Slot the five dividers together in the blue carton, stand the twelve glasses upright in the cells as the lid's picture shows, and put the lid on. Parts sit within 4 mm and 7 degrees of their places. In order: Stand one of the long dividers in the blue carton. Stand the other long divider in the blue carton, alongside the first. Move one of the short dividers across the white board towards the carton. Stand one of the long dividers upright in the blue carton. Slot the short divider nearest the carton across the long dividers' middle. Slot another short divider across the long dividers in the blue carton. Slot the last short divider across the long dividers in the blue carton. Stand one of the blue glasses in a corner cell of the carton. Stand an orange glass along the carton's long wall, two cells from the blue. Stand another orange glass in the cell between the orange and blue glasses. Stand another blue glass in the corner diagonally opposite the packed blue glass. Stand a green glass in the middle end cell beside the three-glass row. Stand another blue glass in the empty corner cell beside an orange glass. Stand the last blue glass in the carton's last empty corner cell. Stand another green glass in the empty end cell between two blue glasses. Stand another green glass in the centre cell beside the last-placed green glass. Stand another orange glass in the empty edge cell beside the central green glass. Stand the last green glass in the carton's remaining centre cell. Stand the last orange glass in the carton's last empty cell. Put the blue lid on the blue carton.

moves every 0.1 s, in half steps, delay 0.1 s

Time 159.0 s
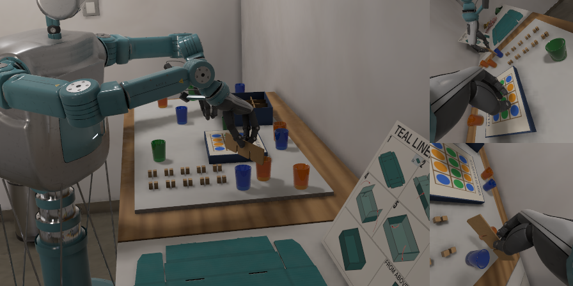C520 R512619584517596477582499558000t515539624i522552625m504553625e418582558 L486622655509600501459502591014t515468624i521439626m504439625e464584750

L461502402498488508500
L462506401499488506500e533502399
L464512404499490506500e525502402
L467516415497492505500
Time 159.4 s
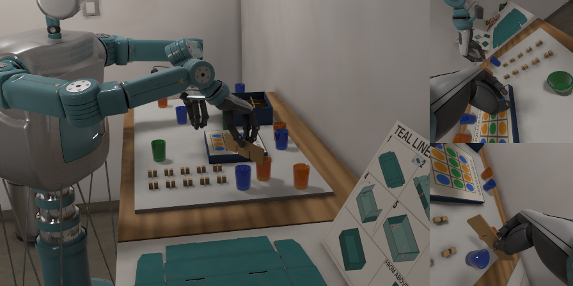C520 R512619584517596477582499558000t515539624i522552625m504553625e418582558 L477623632503600501451500587014t515468624i521439626m504439625e474586724

L475516438497494505500
L485512462498496503500
L493506484
L497502496
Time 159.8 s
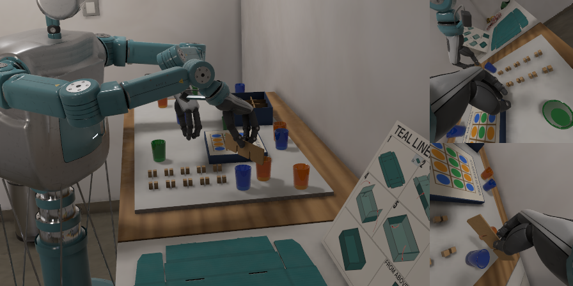C520 R512619584517596477582499558000t515539624i522552625m504553625e418582558 L473625622500600500448500585014t515468624i521439626m504439625e475588715

hold
hold
B500500503
B500500510
B500500521
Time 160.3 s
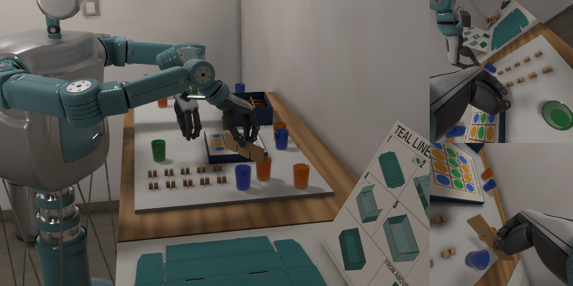C520 R512619586517596477581499559000t515539624i522552625m504553625e419582559 L474625624500600500447500585014t515468624i521439626m504439625e474588716

B500500533
B500500544
B500500553
B500500561
